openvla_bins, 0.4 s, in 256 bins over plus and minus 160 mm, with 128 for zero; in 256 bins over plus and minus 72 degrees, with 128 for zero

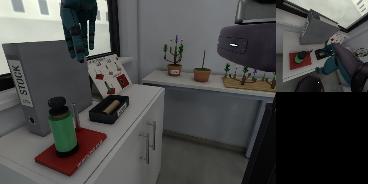R -144 -89 364, 1 93 36, -47 -31 82, 59, tips 14 10 125, 21 84 125, 4 84 125, -13 84 122, -28 86 109. Base. Camera 344, -1 -93 -36

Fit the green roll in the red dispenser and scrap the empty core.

done
